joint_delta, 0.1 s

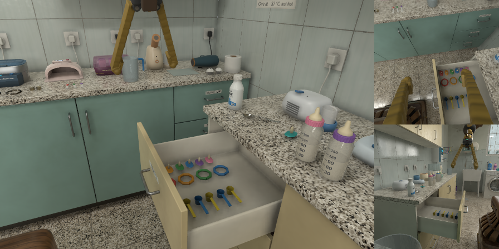R joints -26 0 128 35 42 93, 491 372 489, 5 46 -89, 100 -3 4, 140. Camera 339 -324 647, 34 83 -45, 93 -38 1

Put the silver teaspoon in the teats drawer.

R500500500500500500460
